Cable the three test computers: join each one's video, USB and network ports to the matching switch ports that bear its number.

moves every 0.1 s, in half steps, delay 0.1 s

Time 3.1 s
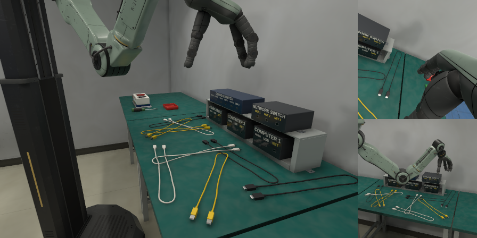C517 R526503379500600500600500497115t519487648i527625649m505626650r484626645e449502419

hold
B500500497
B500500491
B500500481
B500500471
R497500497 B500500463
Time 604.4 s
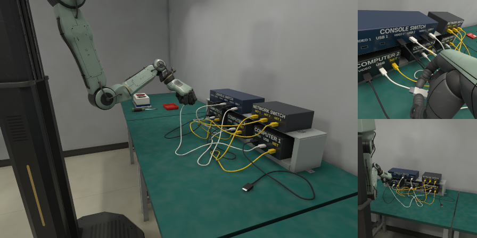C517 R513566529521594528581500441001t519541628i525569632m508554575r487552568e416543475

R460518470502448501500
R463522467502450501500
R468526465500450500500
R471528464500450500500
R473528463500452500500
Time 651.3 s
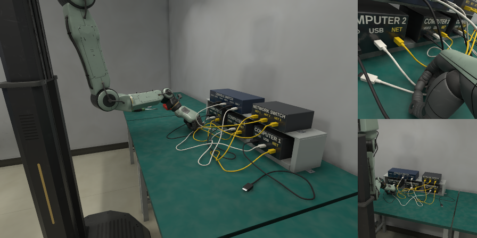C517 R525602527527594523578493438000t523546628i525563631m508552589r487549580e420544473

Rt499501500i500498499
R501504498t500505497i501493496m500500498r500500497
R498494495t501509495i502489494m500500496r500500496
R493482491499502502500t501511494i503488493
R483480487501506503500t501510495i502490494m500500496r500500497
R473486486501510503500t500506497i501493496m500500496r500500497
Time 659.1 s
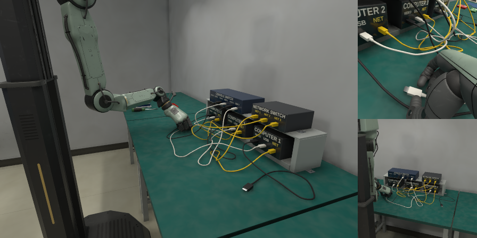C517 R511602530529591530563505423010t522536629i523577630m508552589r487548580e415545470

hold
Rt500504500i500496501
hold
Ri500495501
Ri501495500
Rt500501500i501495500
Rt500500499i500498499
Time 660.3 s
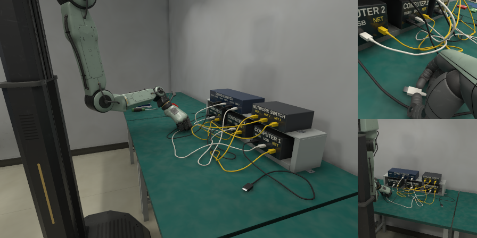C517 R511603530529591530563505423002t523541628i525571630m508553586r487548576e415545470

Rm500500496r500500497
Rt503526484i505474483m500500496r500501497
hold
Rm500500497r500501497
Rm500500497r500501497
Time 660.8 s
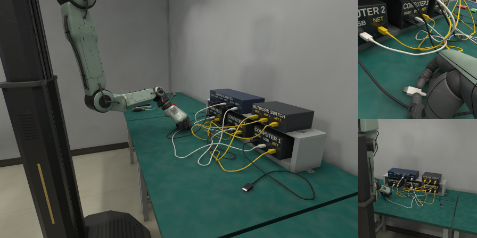C517 R511602530529591530563505423002t523541629i525571631m508553580r487549571e415545470

hold
Rm500501498r500501498
hold
R498492499501498503500t502522487i504478486m500501499r500501499
R496478499499496502500t502520489i504480488
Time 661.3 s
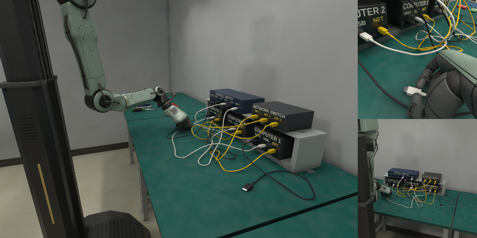C517 R511602530528591530563506423002t523541629i525570631m508554576r486551567e415545470

R498468495498482499500t501517491i503483490r500501499
R500468489497466501500t501513494i503486493m500501498r500501498
R502472484495458502500t501508496i502490495r500501498
R503476486496454501500t500508496i501491495m500500499r500501500
R502482488496454501500i500492496m500500501r500500501
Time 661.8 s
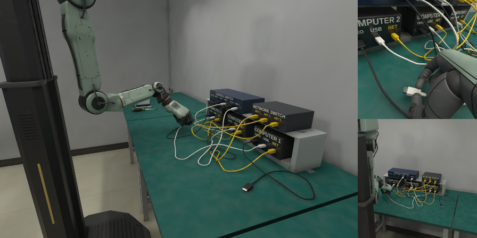C517 R510595528518592534582505443003t523541629i525570631m508555574r486552565e411545465

R502486488496456499500t501509496i502490495
R500486487496454499500t501511495i502489494m500500501r500499501
R499486485496454499500t502512495i502488494
R499486485496456499500t502513494i502487493
R497488484496456499500t502514493i503486492
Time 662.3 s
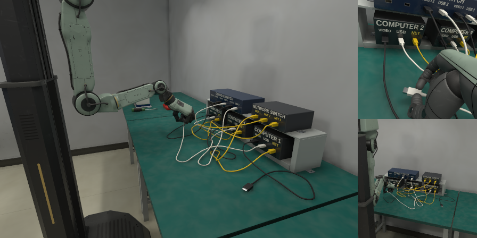C517 R510590524503594535598503483003t522540629i524570631m508555575r486552567e405545460

R494490483497454497500
R490492479497454497500
R484494475498454499500
R477496470500454500500
R468500465502454501500
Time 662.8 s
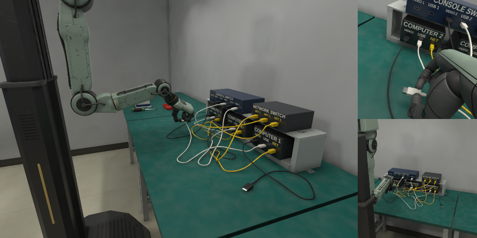C517 R506588518490594531596501526003t523540629i525570631m508555575r486552567e403545461

R459504461503454503500
R456504458505456504500
R457506454505456504500
R461514449505464504500
R464520446504476506500
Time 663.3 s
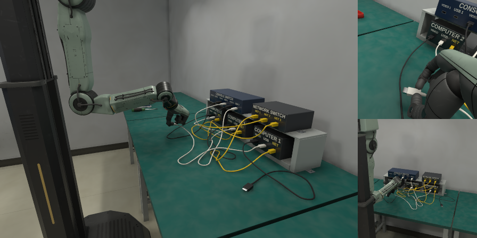C517 R494589506477593528577500564003t523540629i525570631m508555575r486552567e402545463

R470524448504488508500
R480524456502498505500
R487520465501502504500
R490514475501502504500t502513494i502487493
R494508487t502512494i502488493
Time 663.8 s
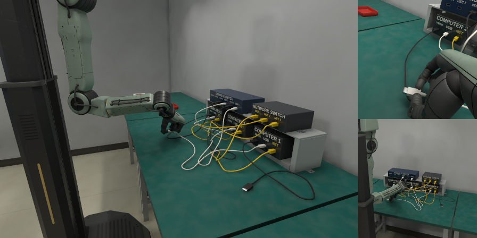C517 R488594495471591530573500568003t523540629i525570631m508555575r486552567e400545464

Rt501508497i501492496
Rt501507497i500493496
R500500500
hold
hold
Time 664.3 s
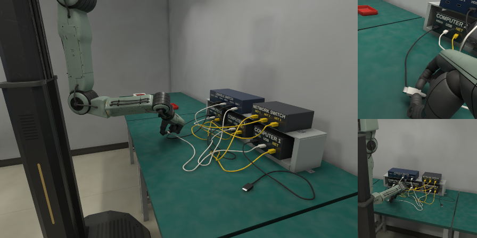C517 R487595494470591530573501568003t523540629i524570631m508555575r486552567e400545465

hold
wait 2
R503512499499514496500
R504522499499526491500
R502524501499526491500
R502520501498518493500t501509496i502491495
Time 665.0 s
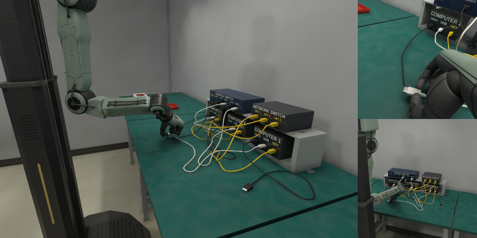C517 R488598494476592532579499561003t523540629i524570631m508555575r486552567e396544465

R502516501499510496500t501510495i502490494
R500512500t500507497i501493496
hold
hold
hold
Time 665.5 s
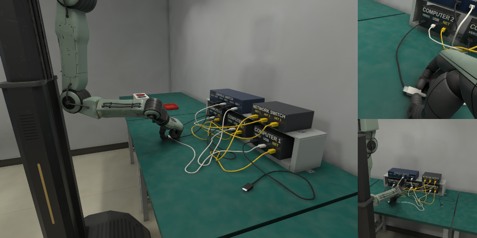C517 R489601494482592534584497554003t523540629i524570631m508555575r486552567e391544466

hold
hold
hold
Rt500506498i501494497
Rt500502499i500497499
Rt500499500i500501500
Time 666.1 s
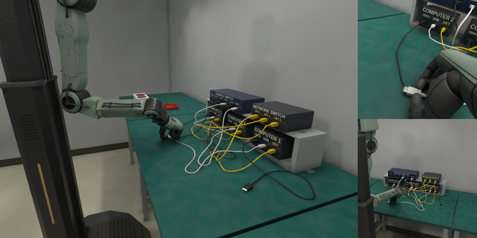C517 R489601494482592534584497554003t523540629i524570631m508555575r486552567e391544466

hold
Rt500499500i500501500
Rt500499500i500501500
Rt500497500i499502500
Rt500495500i499504500
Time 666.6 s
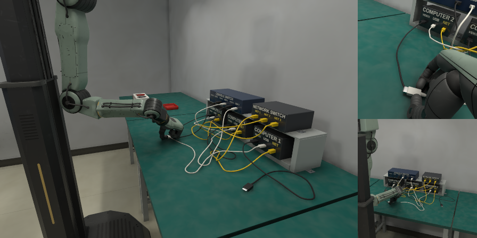C517 R489601494482592534584497554006t523539629i524572631m508555575r486552567e391544466

Rt500496500
Rt500499500i500503499m500499506r500498505
Rt500502500i500501499m500499507r500498506
Rm500500507r500499506
Rm500500507r500499507
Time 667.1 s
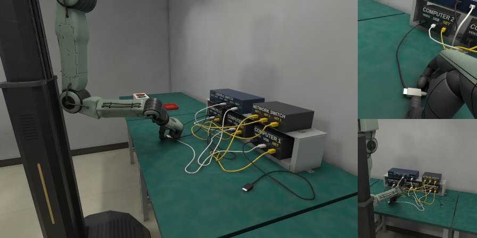C517 R489601494482592534584497554011t522535629i523576631m508553580r487550571e391543466

R500502500501496503500m500499506r500499506
R501502498500492506500m500499505
R501502496501492509500m500500502r500500502
R501506498501492509500m500500502
Rm500500501
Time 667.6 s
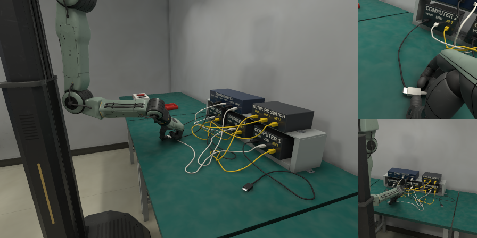C517 R488602493477591533582500557009t522537629i523576631m508553589r487549579e395544465

R501500498499498502500
hold
hold
hold
R500502500503492503500
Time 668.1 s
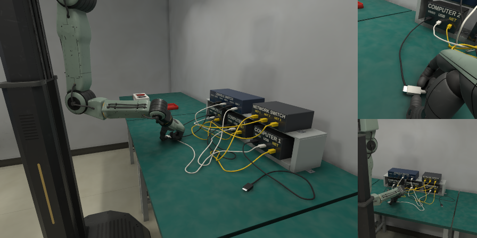C517 R488602493474591533580502559009t522537629i523576631m508553589r487549579e397544465

R500502500505482504500
R502500501507478505500
R502500501506480507500
R500500500503488503500
hold
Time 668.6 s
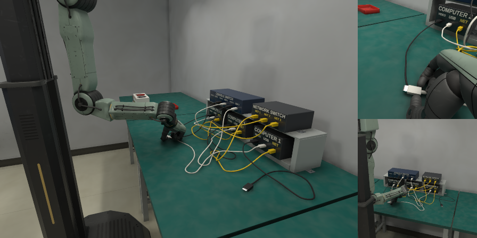C517 R488602493465588532570502571009t523537629i523576631m508553589r487549579e405545464

hold
R500500500
hold
Rt499502500i500497500
Rt500504500i501495500
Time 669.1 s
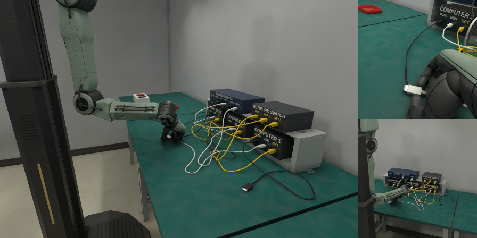C517 R488602493465588532570502572009t523537629i523576631m508553589r487549579e406545464

hold
Ri501495500
Rt500501498i500497498m500500499
Rt500507496i501491495m500500496r500500497
Rt501512494i502487493
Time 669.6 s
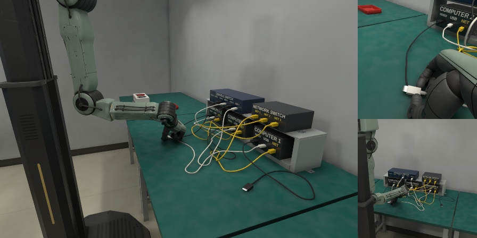C517 R488602493465588532570502572003t522539628i524571630m508553589r487549579e406545464

Rt501512495m500500496r500500496
Rm500500496r500500497
Rm500500496r500500497
Rt502512495m500500496r500500497
Rm500500496r500501497
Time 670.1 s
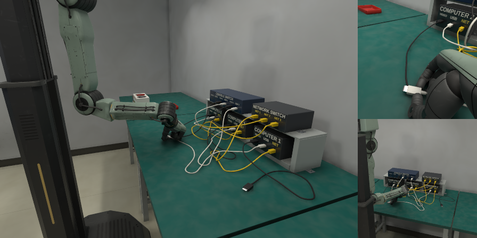C517 R488602493465588532570502572002t522541628i524570630m508553582r487549574e406545464

hold
Rm500500497r500501497
hold
Rm500501498r500501497
hold
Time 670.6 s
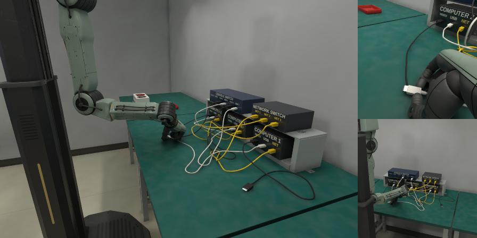C517 R488602493465588532570502572002t522541628i524570630m508553577r487550569e406545464

hold
R499480502
R502458507500502500500
R511440528499510497500
R521432548497520497500
R526434563496526494500
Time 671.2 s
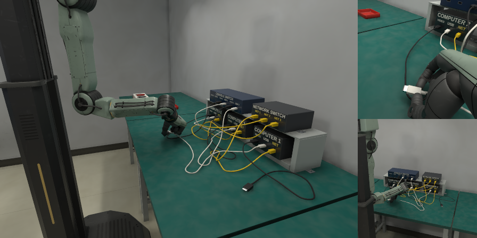C517 R489594496467588533572501569002t522541628i524570630m508554576r487551568e404545464

R528440568498530495500
R530450562499538497500
R533458555499546497500
R532464546501550498500
R530472541503550499500
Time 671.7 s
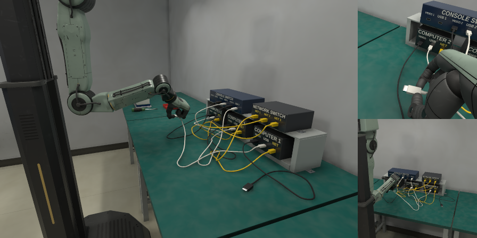C517 R498579513481591538591501542002t522541628i524570630m508554576r487551568e400545462

R529476538503548499500
R527476536501546498500
R528478534501546498500
R529480532503548499500
R529480532503548499500
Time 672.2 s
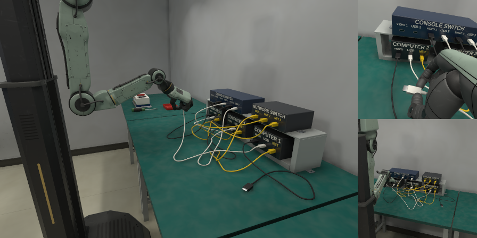C517 R507572524501590543600500497002t522541628i524570630m508554576r487551568e402545460

R530482528500550500500
R533484525500552500500
R533486521501552498500
R532490518501552498500
R532492516501552498500
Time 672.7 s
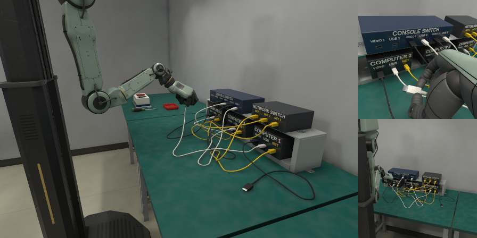C517 R516567531522590538587500451002t522541628i524570630m508554576r487551568e414545467

R532490516500552500500
R534492517502552501500
R541494517502552501500
R550496516500552500500
R558498515500548500500
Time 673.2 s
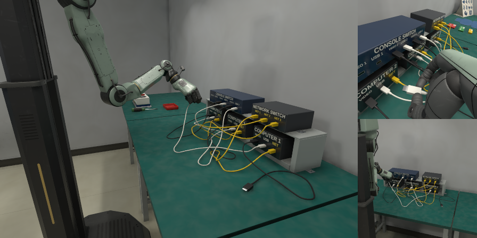C517 R527565535539589524552501415002t522541628i524570630m508554576r487551568e429541485

R562502512500538500500
R559504509502524501500
R547504506502514501500
R531504503502508501500
R514502503
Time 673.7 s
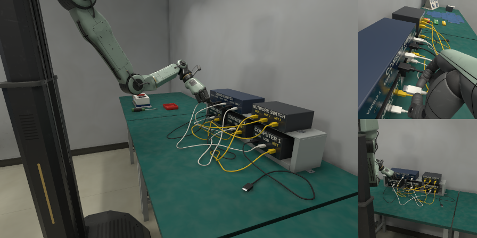C517 R543565538544589511523501403002t522541628i524570630m508554576r487551568e446531500

hold
R498500499500500500500
R498500499
R502500501
R509500503501502503500
